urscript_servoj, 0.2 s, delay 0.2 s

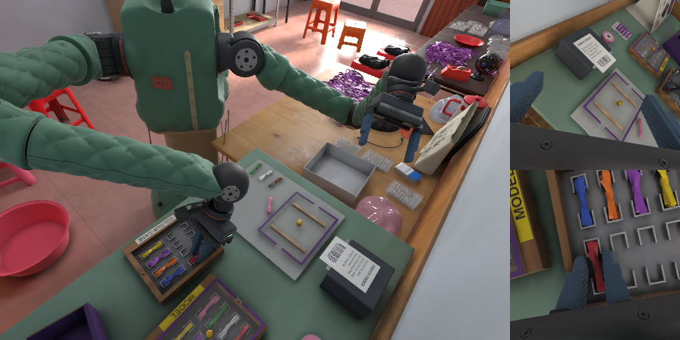R joints 108 13 -110 104 -94 92 141, 723 64 30, 28 -38 -88, -80 -60 1, 18. L joints 9 61 31 126 -95 80 16, 616 519 234, 75 -40 -53, -32 -92 24, 110. Torso joints 451. Camera 1037 120 655, -67 14 -73, 15 99 6
servoj([1.8871, 0.2280, -1.9258, 1.8133, -1.6451, 1.6135, 2.4620]) # right
rq_move(214) # right
servoj([0.1506, 1.0579, 0.5374, 2.2046, -1.6542, 1.3934, 0.2824]) # left
rq_move(0) # left
set_torso([0.451])

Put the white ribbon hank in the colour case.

servoj([1.9213, 0.1929, -1.8661, 1.8399, -1.5737, 1.6610, 2.5179]) # right
rq_move(195) # right
servoj([0.1499, 1.0570, 0.5389, 2.2041, -1.6536, 1.3940, 0.2813]) # left
